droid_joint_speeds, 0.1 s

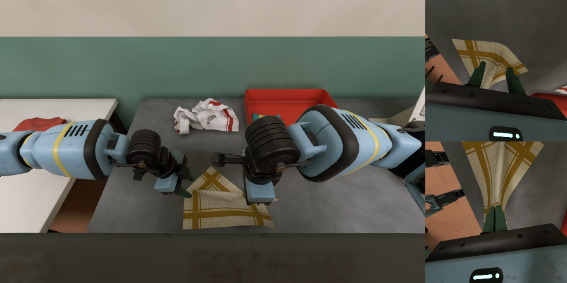R joints 93 31 -81 132 -102 100 8, 319 -92 143, 0 0 -100, 100 0 0, 1. L joints 96 41 -99 121 -103 58 -18, 368 75 65, -4 -39 -92, 99 -13 1, 45. Torso joints 454. Base. Head 0 52. Camera 160 0 563, 62 0 -79, 0 -100 0

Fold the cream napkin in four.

[0.00, 0.00, 0.00, 0.00, 0.00, 0.00, 0.00, 1.00, -0.02, 0.02, 0.00, 0.03, -0.08, -0.06, -0.02, 0.59, 0.000, 0.000, 0.000, 0.00, 0.00, 0.00]
